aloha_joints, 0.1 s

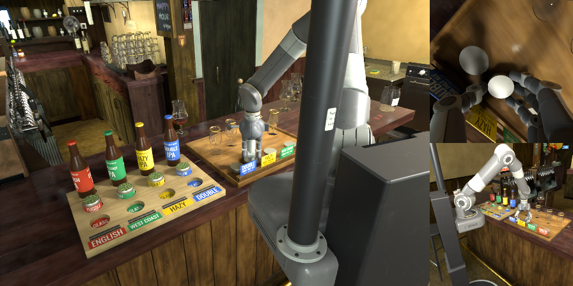R joints 36 41 41 115 -55 46 46, 549 -17 34, 0 0 -100, 90 -43 0, 54, tips 0 -40 176, 30 24 178, 0 37 178, -30 20 178. Torso joints 987. Base. Camera -376 403 622, 85 -25 -46, -29 -95 -4
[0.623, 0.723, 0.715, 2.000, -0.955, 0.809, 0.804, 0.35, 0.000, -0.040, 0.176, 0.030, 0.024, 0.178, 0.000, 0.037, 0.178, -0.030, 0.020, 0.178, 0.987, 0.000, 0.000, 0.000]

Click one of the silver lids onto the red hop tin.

[0.638, 0.678, 0.743, 2.010, -0.924, 0.837, 0.778, 0.26, 0.000, -0.037, 0.176, 0.030, 0.023, 0.177, 0.000, 0.034, 0.178, -0.030, 0.019, 0.177, 0.987, 0.000, 0.000, 0.000]
